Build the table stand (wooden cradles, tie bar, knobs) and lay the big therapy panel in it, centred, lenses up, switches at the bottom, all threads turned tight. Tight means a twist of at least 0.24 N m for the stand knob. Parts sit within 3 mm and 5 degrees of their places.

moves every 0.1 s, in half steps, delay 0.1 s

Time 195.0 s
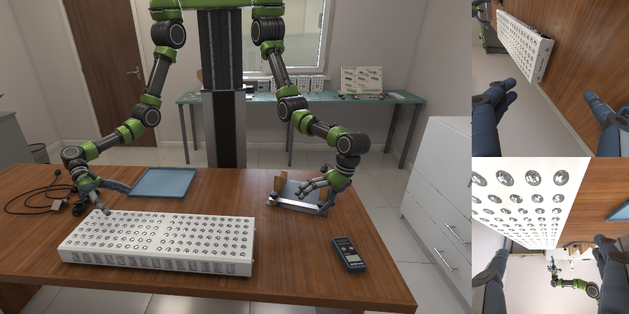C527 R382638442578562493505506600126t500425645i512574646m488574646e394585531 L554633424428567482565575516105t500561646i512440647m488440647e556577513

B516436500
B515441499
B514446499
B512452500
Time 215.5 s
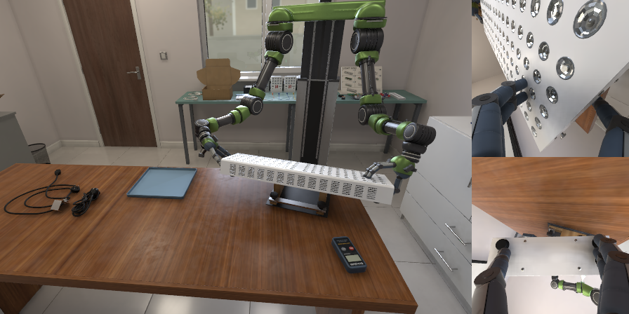C527 R484638513565558451530540587126t500427647i512574646m488575646e519599611 L626635455416552482555579472094t500568643i512457647m488457648e663601558

R522482509464496513500 L489482522472498504500
R522482509464496513500t500490495m500499500 L489482520472498504500
R522482509466496513500 L489482520474498504500
R524482511469494513500t500488494m500498501 L491484522478496503500
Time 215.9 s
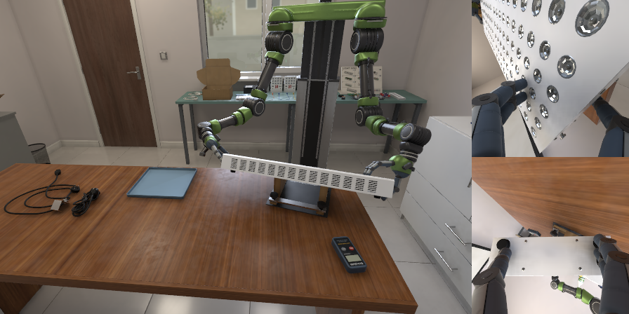C527 R484638514561554442527554579126t500428647i512574646m488576645e522601614 L627634457414545476551577462095t500568643i512457647m488456648e663604565

R524484513473494510500t500487494 L491486522482496501500
R524488515481494507500m500498501 L491488522
R527492518t500485493 L491492524493496497500
R527498520489494506500t500483492m500497502 L494498525
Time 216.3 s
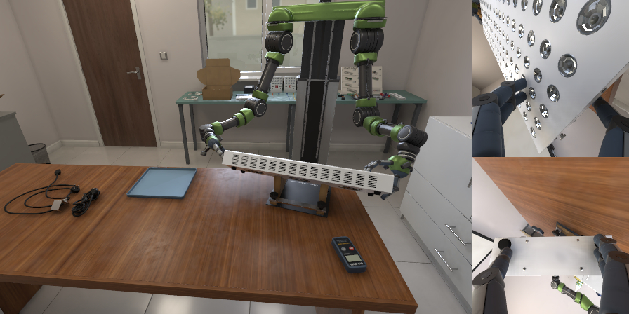C527 R485638517559549436525564572126t500430647i512574646m488576645e525603618 L628635460412539471548575454096t500568643i512456647m488455648e664607572

R529500522 L494500529
R530502524t500481491m500496502 L496502531
R530502524m500496502 L494504531
R527500520t500480490m500496502 L494502529
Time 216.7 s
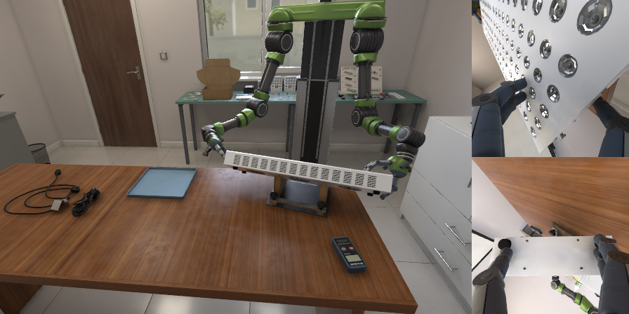C527 R487641521559549436525564572126t500430647i512574646m488575646e527605620 L630637464412538471548574454096t500568643i512456647m488455648e664608575

R525498517t500479489m500496502 L491498524
Rt500479489 L490494518
Rt500478488 L487488510
R518484497t500478488
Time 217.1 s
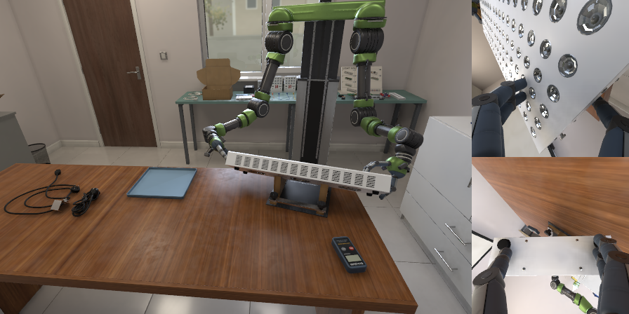C527 R488643524559550436524564573126t500429647i512574646m488574647e529606622 L631640467412538471548575454096t500568643i512456647m488455648e664609579

Rt500477488m500496501
hold
R518482495t500477487
R518482497m500498501 L484484504
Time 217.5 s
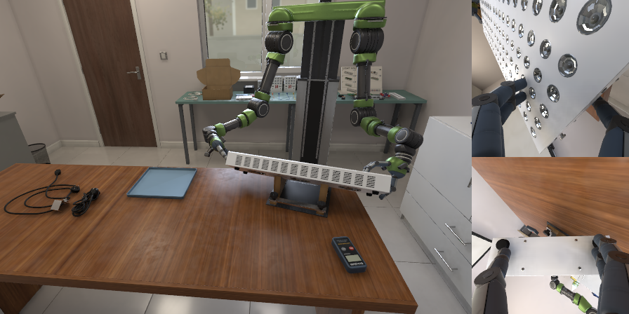C527 R488644525559550437524564573126t500427647i512574646m488573647e528606622 L631640468412538471548575454096t500568643i512456647m488455648e664609579

R520484499 L485486508
R521488503t500477486 L487488510
R523490505 L490492514
R524492509t500477486m500499500 L490494516
R524492509 L490496518
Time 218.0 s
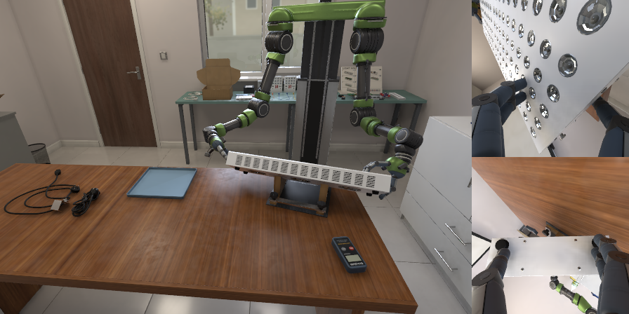C527 R489645526559550437523564573126t500426646i512574646m488572647e529606623 L632641469412538471548575454096t500568643i512456647m488455648e664610580

R524494509t500477486m500501500 L490496518
R521494507 L490496518
R521494505488496502500t500476486 L490494516
R519492503490496501500 L490494512
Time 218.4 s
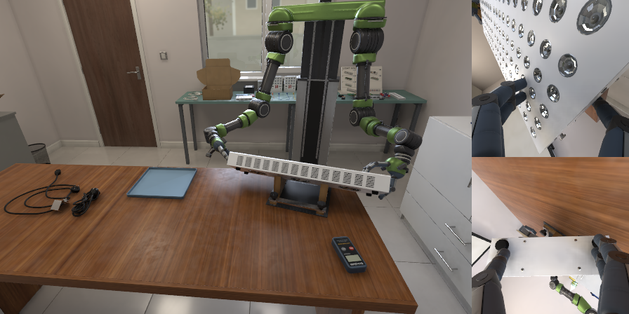C527 R490646528559550437523564573126t500427645i512574646m488573647e530607624 L633643471412538471548575454096t500568643i512456647m488455648e664610582

R516494502492498501500t500476487m500502500 L490496512
R514494500m500503499 L492498513
R512492500490498501500t500479488m500505498 L494496513
Rm500506497
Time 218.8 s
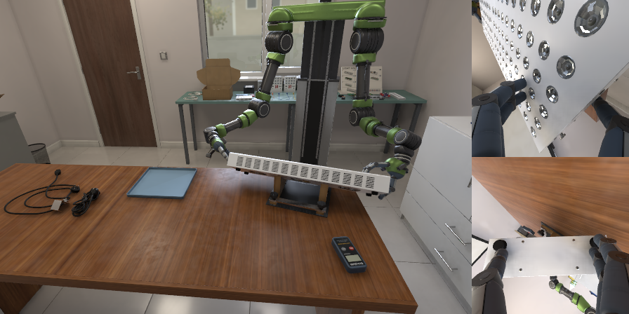C527 R490647529560552439523562575126t500423645i512574646m488569649e530606623 L633643471412538470548574453095t500567643i512455648m488455648e664610582

Rt500481488m500508497
R512488500486500502500t500482489m500509496
Rt500483489m500510496
Rm500511496
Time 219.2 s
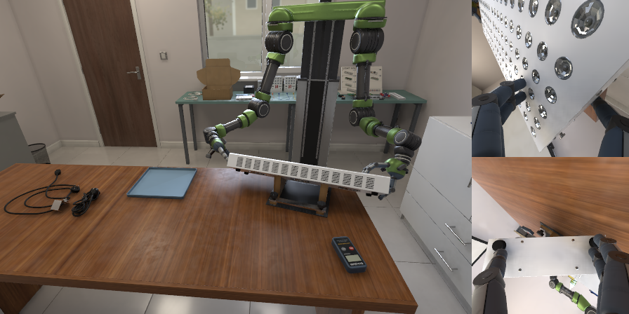C527 R490648528561552440523561576126t500422645i512574646m488569648e529606623 L633643471412538470548574453095t500567644i512455648m488455648e664610582

Rt500483489m500512495 Lt500472503i500508500m500507500
R510488501m500512495 L496492513t500491502i500503500m500502500
R508488503t500483490m500512495 L499494510t500501500i500499500m500499500
R505488503m500513495 L501496508t500501500i500497500m500497500
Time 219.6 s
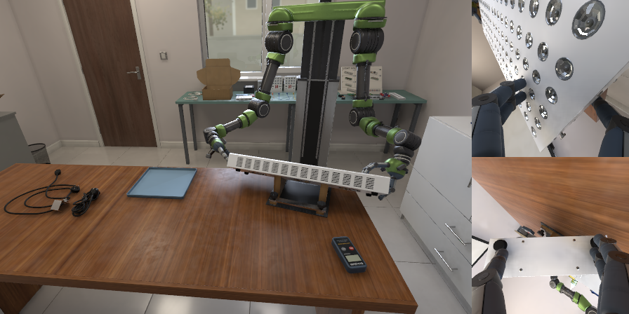C527 R490648528561551439524561576126t500424645i512574646m488571648e529606623 L632643471413538470548574453099t500571643i512455648m488455648e664610583

R501486506 L507498503t500500501i500495500m500495500
R497486505m500514494 L512502498t500500501i500495500m500495500
R493486505 L515502494t500505502i500481499m500482499
R483486509t500482490m500515493 L523502491t500504502i500479500m500480500
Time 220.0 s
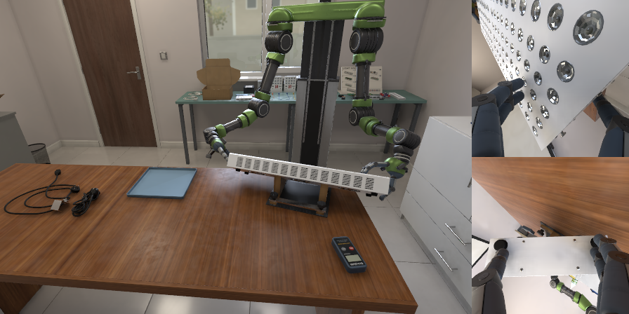C527 R490648529561551439524561575126t500424645i512574646m488572648e529606623 L633643471413540470550573454106t500573643i512450648m488450648e664610583

R476486514t500486492m500506497 L531500487t500502502m500483499
R469490523t500506504m500495502 L540498486i500489499m500489499
R462484530t500515508m500491504 L549492487t500498501m500494499
R462476542t500515508m500492503 L556482496
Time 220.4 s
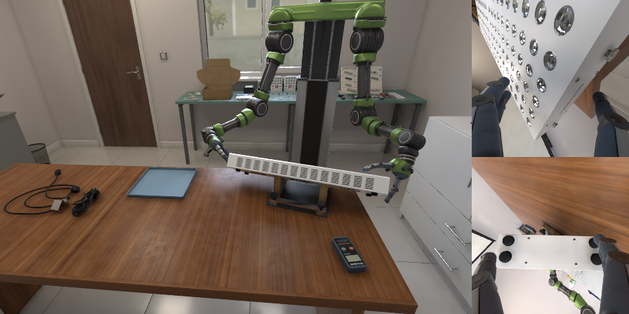C527 R485645532560549437523565572126t500415641i512574646m488579644e526605623 L639644469414540470550573454126t500576645i512427647m488427647e666609579

R465468550t500510505m500495502 L565470505
R468460555 L569458514
R470458557 L572454520
R473462552 L566456521
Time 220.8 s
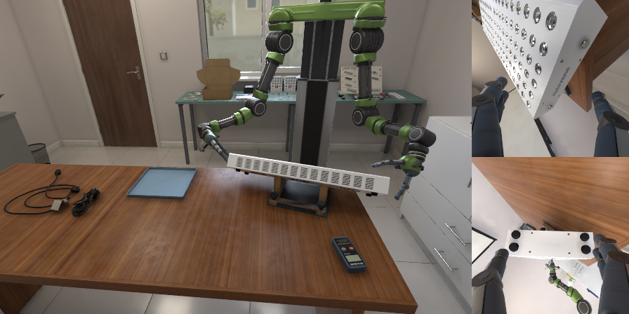C527 R480641538560549437522566572126t500425645i512574646m488574646e525605625 L648639469414540469550573454126t500575645i512426647m488426647e667609579

R478468544 L555464518
R486478528 L536474511
hold
L508494503
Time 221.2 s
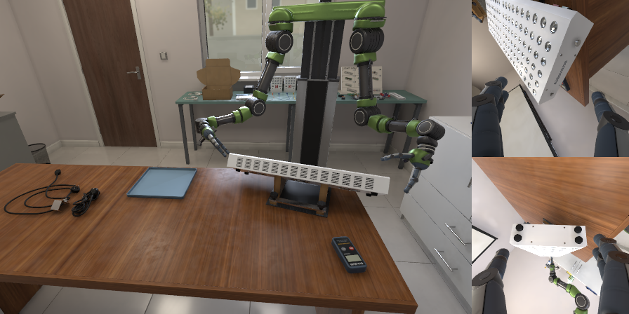C527 R476636545560549437522566572126t500425645i512574646m488574646e524605628 L656634472414540469550573454126t500575645i512426647m488426647e670609579

hold
hold
hold
L500498502
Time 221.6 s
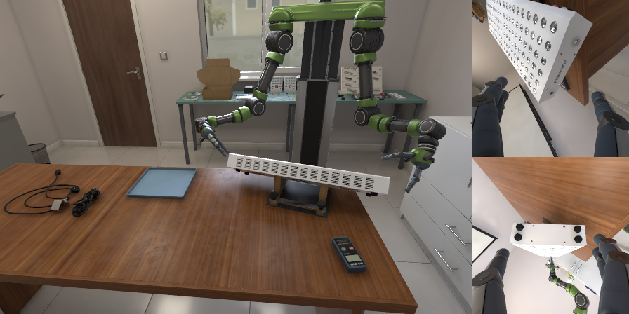C527 R476636545560549437522566572126t500425645i512574646m488574646e524605628 L656634472414540469550573454126t500575645i512426647m488426647e670609579

hold
hold
hold
hold
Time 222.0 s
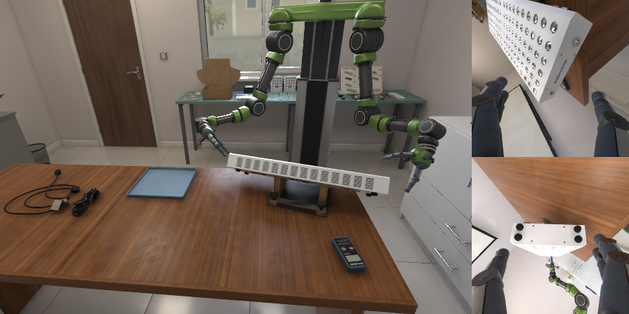C527 R476636545560549437522566572126t500425645i512574646m488574646e524605628 L656634472414540469550573454126t500575645i512426647m488426647e670609579

done
